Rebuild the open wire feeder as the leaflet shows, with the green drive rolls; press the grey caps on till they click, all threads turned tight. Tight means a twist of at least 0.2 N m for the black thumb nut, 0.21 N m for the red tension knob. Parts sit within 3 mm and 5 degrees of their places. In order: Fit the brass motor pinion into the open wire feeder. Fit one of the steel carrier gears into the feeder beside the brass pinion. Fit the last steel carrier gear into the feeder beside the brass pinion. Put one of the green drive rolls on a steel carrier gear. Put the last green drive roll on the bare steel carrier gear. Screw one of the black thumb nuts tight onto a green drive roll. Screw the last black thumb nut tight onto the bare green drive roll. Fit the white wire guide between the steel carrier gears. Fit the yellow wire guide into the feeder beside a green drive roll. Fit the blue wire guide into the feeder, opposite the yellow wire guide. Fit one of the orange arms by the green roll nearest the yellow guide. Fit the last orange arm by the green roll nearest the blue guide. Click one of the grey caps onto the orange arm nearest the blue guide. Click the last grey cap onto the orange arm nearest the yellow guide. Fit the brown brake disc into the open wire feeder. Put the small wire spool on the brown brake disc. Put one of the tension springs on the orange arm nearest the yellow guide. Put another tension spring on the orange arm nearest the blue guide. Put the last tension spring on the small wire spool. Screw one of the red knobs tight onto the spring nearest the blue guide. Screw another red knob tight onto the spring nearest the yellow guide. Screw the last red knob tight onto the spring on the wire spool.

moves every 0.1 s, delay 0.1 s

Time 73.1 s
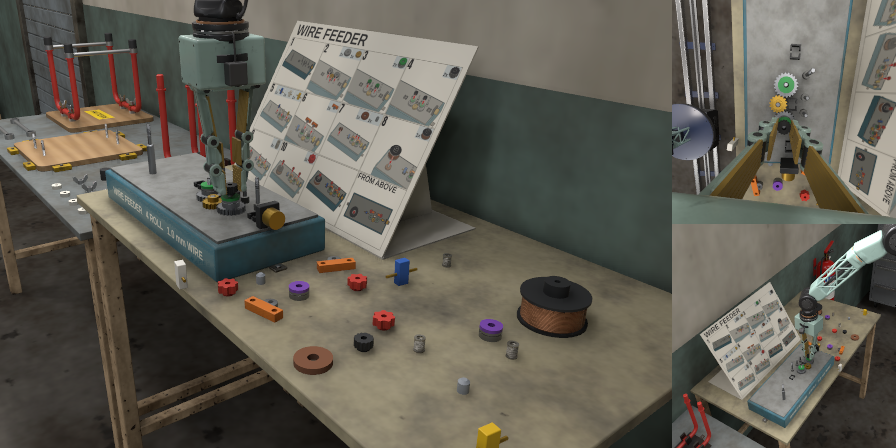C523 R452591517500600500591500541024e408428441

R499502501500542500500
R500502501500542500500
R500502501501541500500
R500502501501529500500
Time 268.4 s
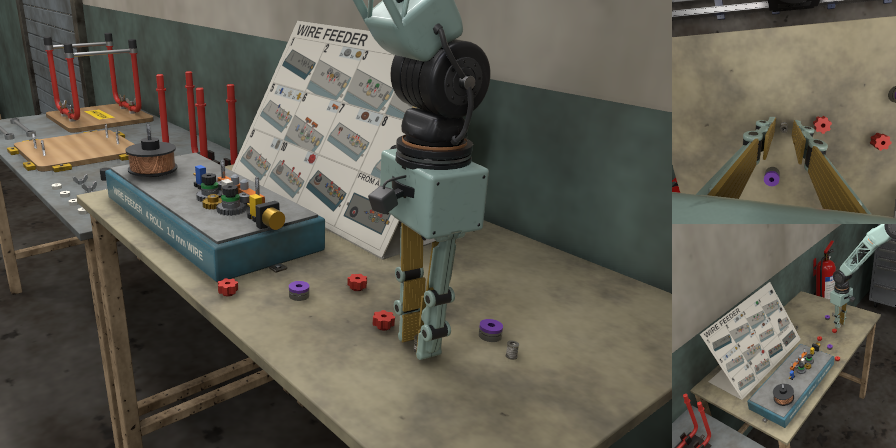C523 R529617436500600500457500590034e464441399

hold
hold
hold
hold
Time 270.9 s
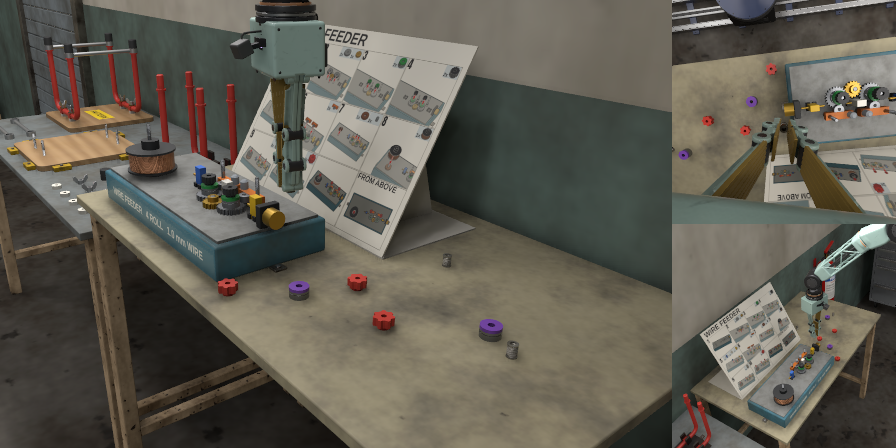C523 R477581503501600499460501591014e420424430

R470490541501501501500
R475495534
R481501526
R488506516
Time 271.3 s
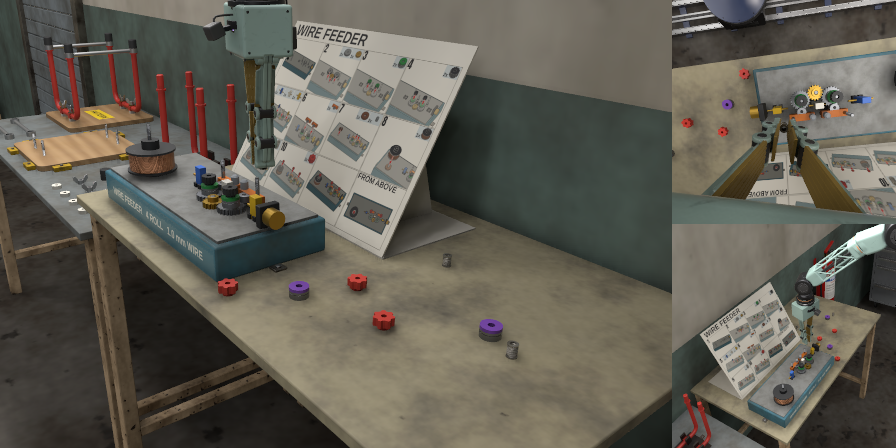C523 R466579517501600499460501592014e413426437

R495507508
R499505502
hold
hold
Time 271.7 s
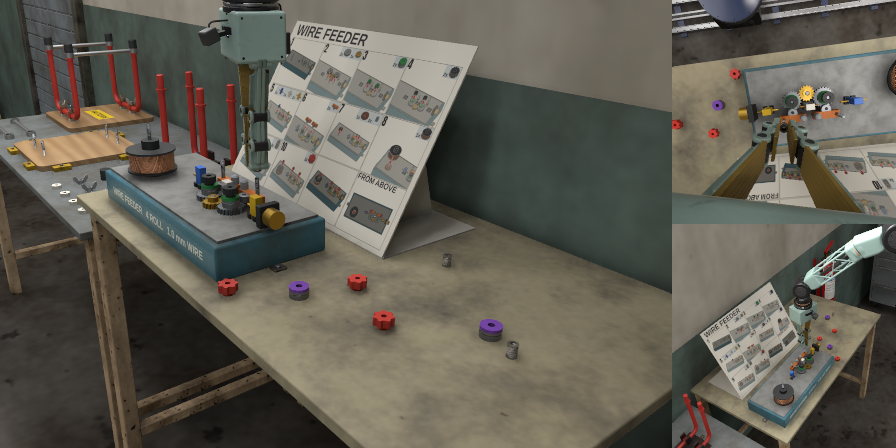C523 R464581519500600500460500592014e413428438

R500500500
hold
R500503500
R500506500
R500509500
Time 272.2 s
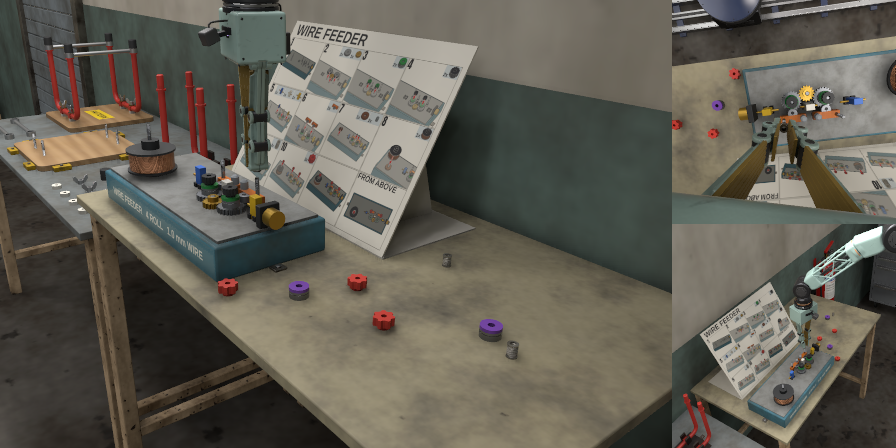C523 R464581519500600500460500592014e413428439

R500509500
R500507500
R500505500
hold
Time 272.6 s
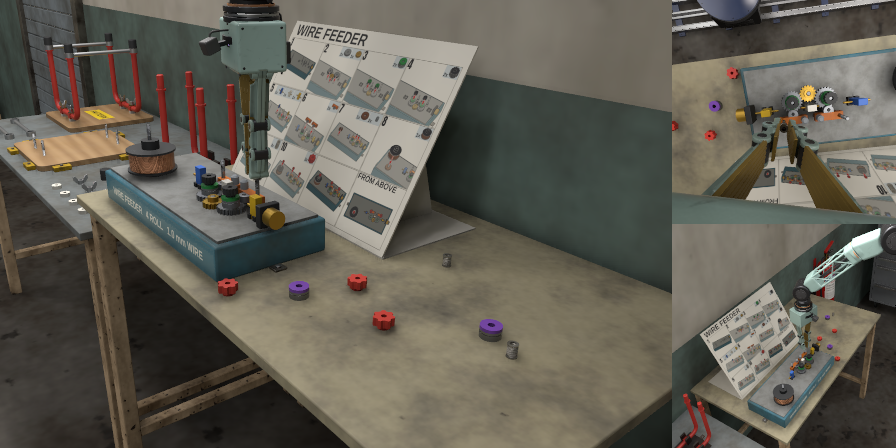C523 R464585519500600500460500592014e414430440

hold
hold
R500504501
R500510501
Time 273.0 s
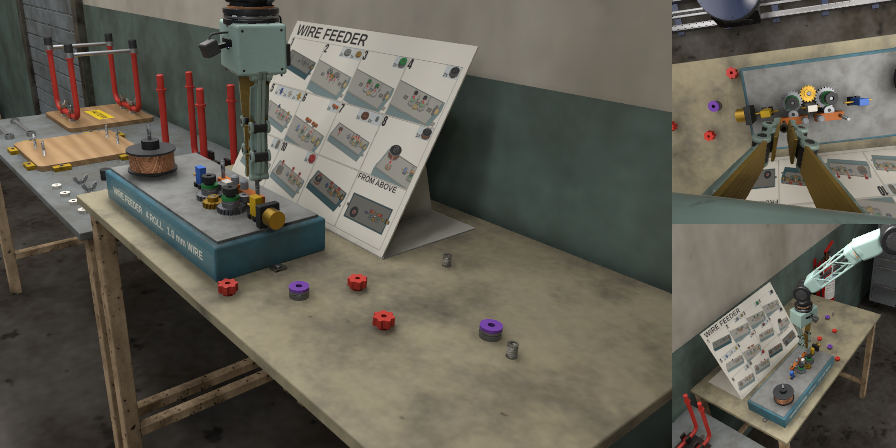C523 R464586519500600500460500592014e414430440

R500515500
R500515500
R500512500
R500508500
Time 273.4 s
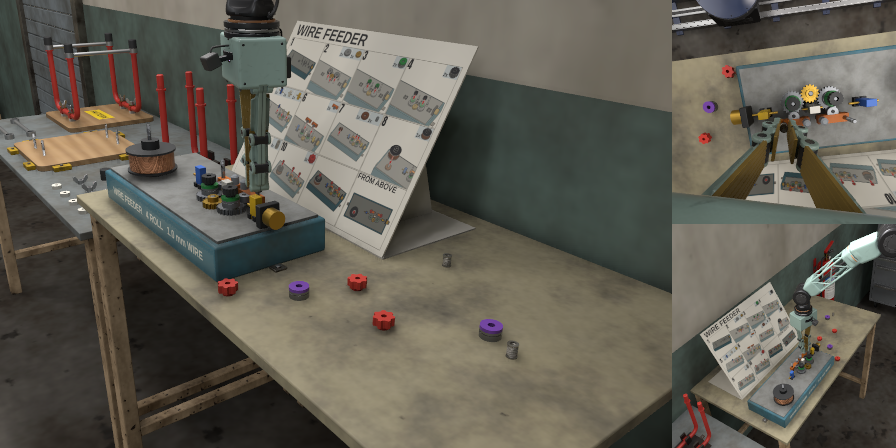C523 R464592520500600500460500592014e415433442

hold
hold
hold
R500500500500500500511
hold
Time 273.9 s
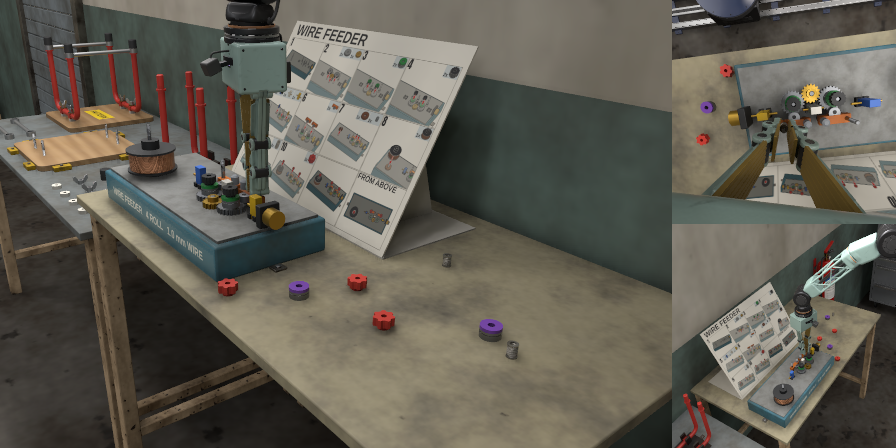C523 R464592519500600500460500592014e415433442

hold
hold
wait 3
R500499500
R500496500
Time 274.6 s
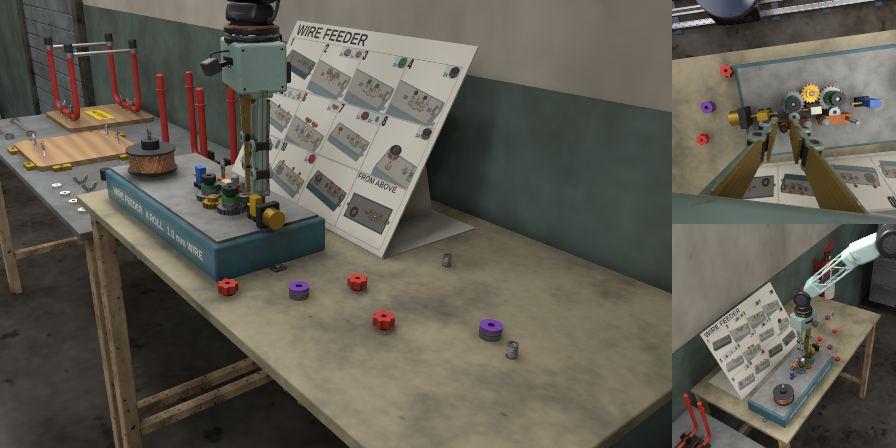C523 R464592519500600500460500592026e415433442

R500490500
R501479499
R503466496
R510460489
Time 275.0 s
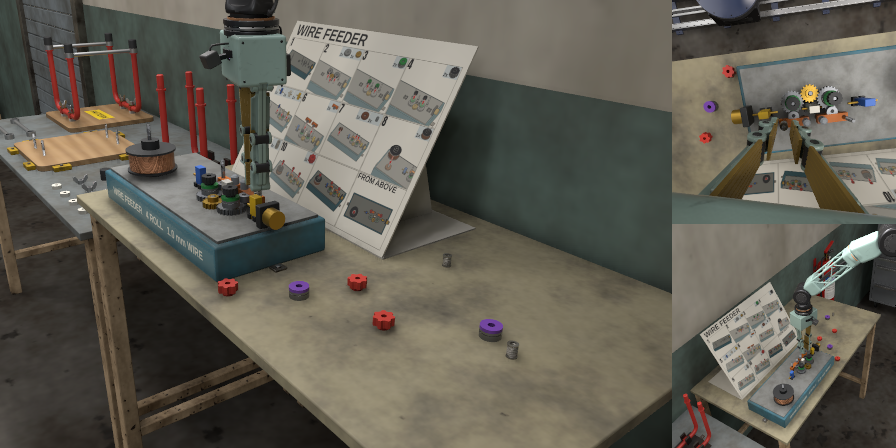C523 R464586519500600500460500592026e414429439

R522462480
R532475471
R538489465
R539502462499501500505
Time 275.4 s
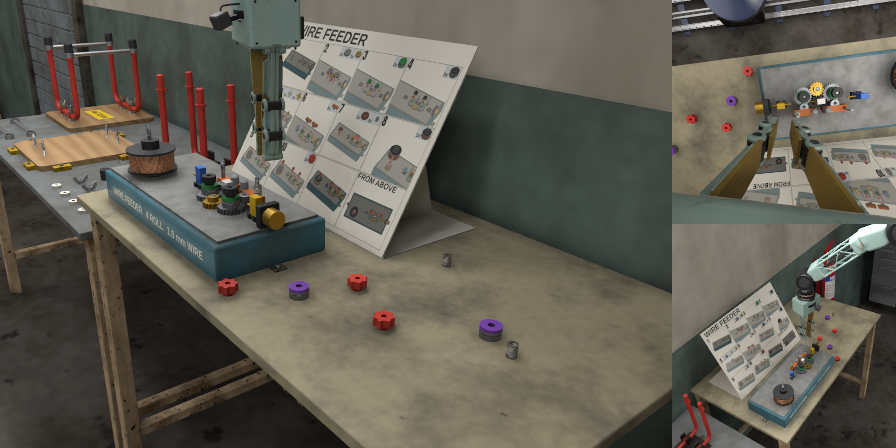C523 R474573510500600501460500592026e418422429

R540509461499501500500
R539512462
R540515463
R539517463499501499500
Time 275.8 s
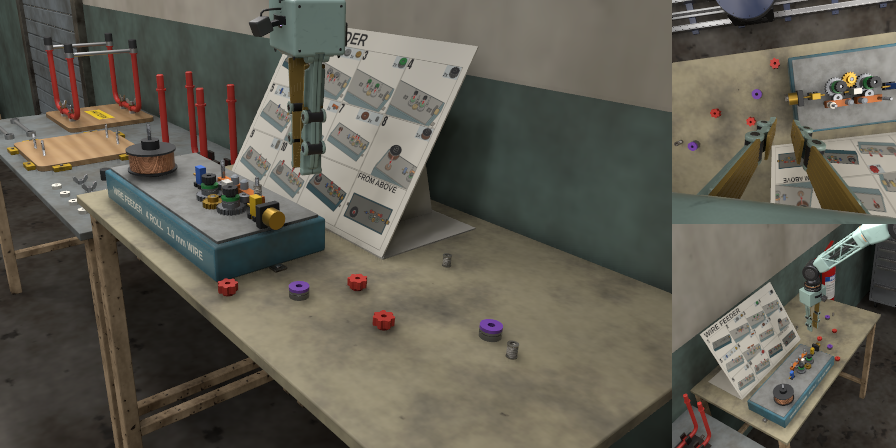C523 R491576494499600500461499592031e429424422

R539516463
R539516463
R539515463
R539516462
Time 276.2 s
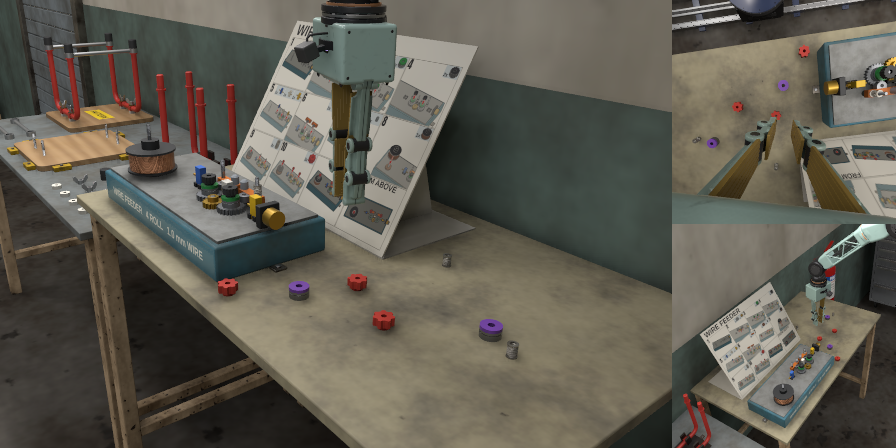C523 R508583479499600500462499592031e440428415

R538516463500501499500
R539516463
R539515463
R539515463
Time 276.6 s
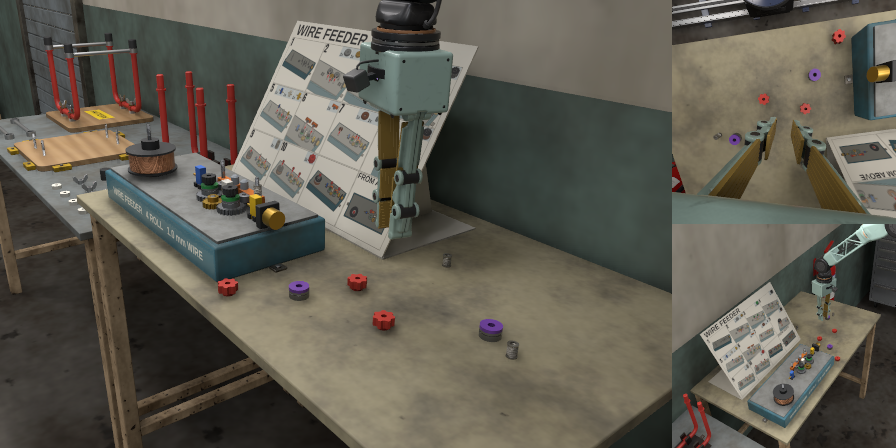C523 R525590464499600501463499593031e452434408

R539515463
R539516463499501498500
R539516463
R538516465
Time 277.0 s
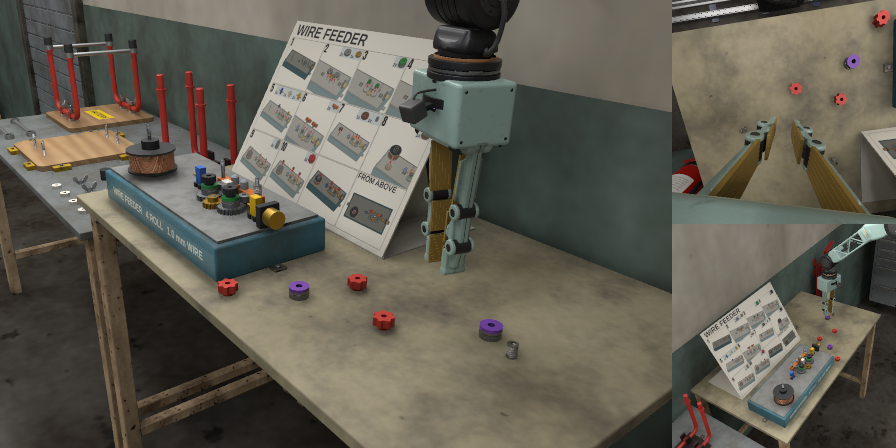C523 R542596449499600500463499593031e463441400

R535517466
R530518472
R523518478
R515516486
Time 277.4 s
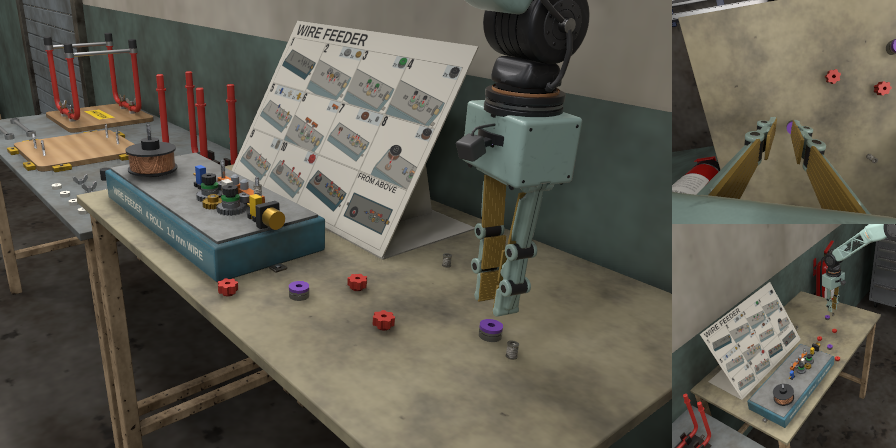C523 R556603436499600500463499593031e473449394

R507513493
R502507498
R500502500500501499500
hold
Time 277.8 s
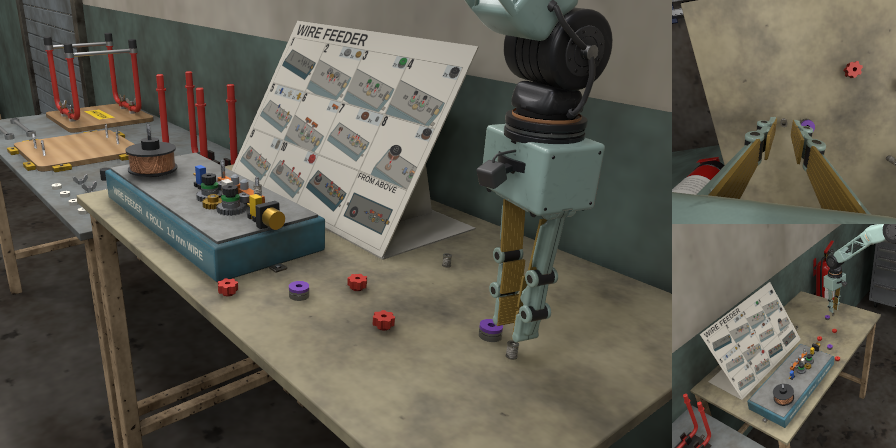C523 R559608433500600500463500593031e475452393

hold
hold
R500505500
R500510500
